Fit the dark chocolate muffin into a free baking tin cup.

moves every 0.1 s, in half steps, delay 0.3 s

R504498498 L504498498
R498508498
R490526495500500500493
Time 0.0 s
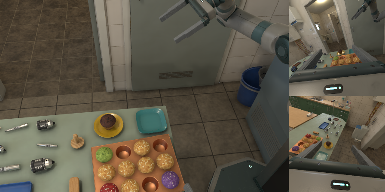C549 R527657471418550470464497593128e609685542 L517682321461507592591519538128e616720273

R475554489
R462580484500500500496
R450602476
R443614472500500500495
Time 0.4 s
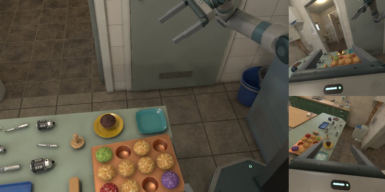C549 R525661470419550470464497593121e610688541 L518682321461507592591519538128e616720273

R439618465502498498500e509534489 L502498498
R436618459503494494495e497514494
R435616453503492492500e480494496
R431612446503490490495e460480494
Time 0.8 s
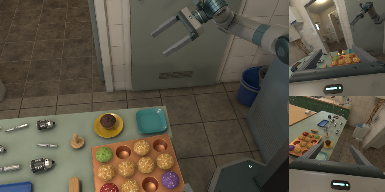C549 R516678467419551470464497593112e612696539 L517682321461507592591519538128e616720273

R430606440505490489500e441474489
R429598436506488487500e424482476
R427592430506488487495e412508456
R424586425506488487500e407538435
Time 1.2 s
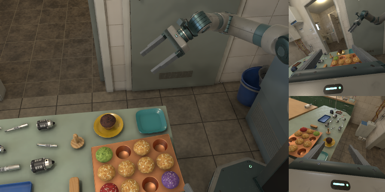C549 R504696459423555468460498592102e607694538 L517682321461507592591519538128e616720273

R422584419506488487496
R421582417506488487500
R421582417506488487495
R422582419505488489500
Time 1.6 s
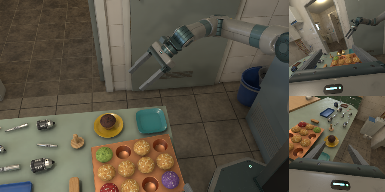C549 R494710449429561465455498589093e598695533 L517682321461507592591519538128e616720273

R431576430503490490500
R446564446503492494500
R464544464502496496500
hold
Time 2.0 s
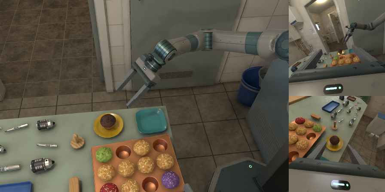C549 R479725436437568463449500586088e581707515 L517682321461507592591519538128e617720273

R493508491500500500497
R498500498500500500497
hold
hold
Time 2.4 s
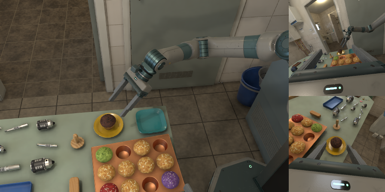C549 R474731431439570462447500585085e577710510 L517682321461507592591519538128e617720273

hold
hold
hold
hold
hold
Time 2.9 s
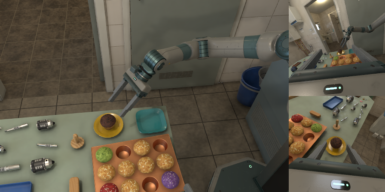C549 R474731431439570462447500585085e577710509 L517682321461507592591519538128e617720273

R504494500
hold
hold
R504496498
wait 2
R495510493
R485526488
R472544481
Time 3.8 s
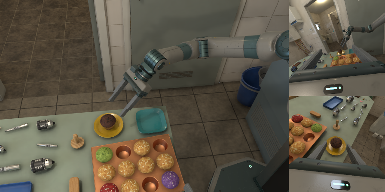C549 R474731431439570462447500585085e577710509 L517682321461507592591519538128e617720273

R465554474
R463554472
R465548474
R468538478
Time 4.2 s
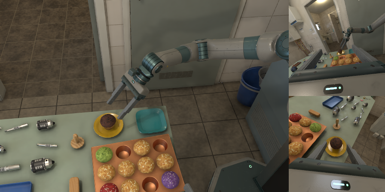C549 R471737429439570462447500585085e576713506 L517682321461507592591519538128e617720273

R474530481
R483518488
hold
hold
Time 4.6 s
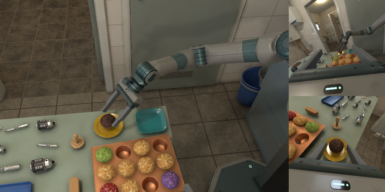C549 R465744425439570462447500585085e573716499 L517682321461507592591519538128e617720273

hold
hold
R502498500500500500476
R502500500500500500477
hold
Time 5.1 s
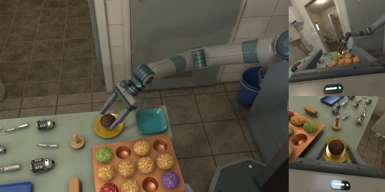C549 R464745425439570462447500585085e573717498 L517682321461507592591519538128e617720273

R502502500
hold
hold
hold
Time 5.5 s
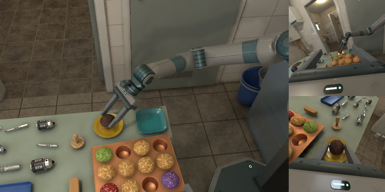C549 R464745424439569462447500585064e573717498 L518682321461507592591519538128e617720273

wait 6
R502484498
R505466494
R507438489500498500500
R510418481500494502500
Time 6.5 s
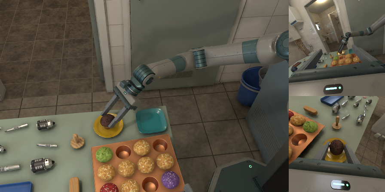C549 R464746425439570462447500585063e573717498 L517682321461507592591519538128e617720273

R520404464500484502500
R530402443500476500500
R543418418500468500500
R554442397500464500500
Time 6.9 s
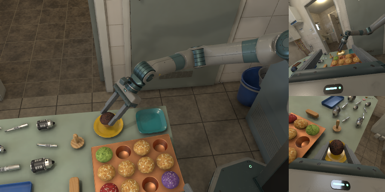C549 R464737423440569461445500584063e570713499 L517682321461507592591519538128e617720273

R561468384500462500500
R565488380500462500500
R561502388500466500500
R555514399498472500500
